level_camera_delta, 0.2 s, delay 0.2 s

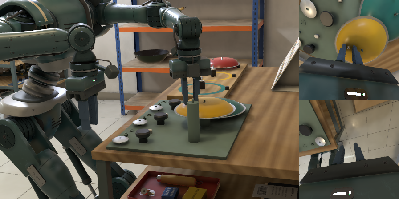R -166 347 1036, 0 100 -1, -36 -1 -93, 29. L 100 368 1257, 0 100 0, 98 0 18, 19. Base. Camera 461, -2 28 96, 100 6 0

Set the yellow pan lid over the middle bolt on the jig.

R500500500 L500501500500500501481
